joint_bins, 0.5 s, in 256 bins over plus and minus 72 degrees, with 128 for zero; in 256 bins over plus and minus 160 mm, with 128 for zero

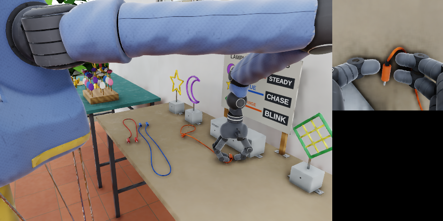R joints 98 59 -123 111 -63 -5 10, 647 -419 3, 0 1 -100, -64 77 1, 22, tips 0 -24 159, 15 21 160, -15 21 160. Torso joints 705. Base. Camera -218 -816 562, 71 62 -34, 65 -76 -2

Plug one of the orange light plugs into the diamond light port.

128 127 128 127 128 128 128 18 128 133 128 128 123 128 128 123 128 128 128 128 128
